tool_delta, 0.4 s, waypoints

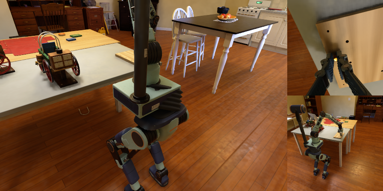R 10 454 1346, -21 95 22, -71 0 -70, 10. Base. Camera 1320, 2 54 84, 100 -3 0

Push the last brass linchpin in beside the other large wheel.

R498500495500500500490
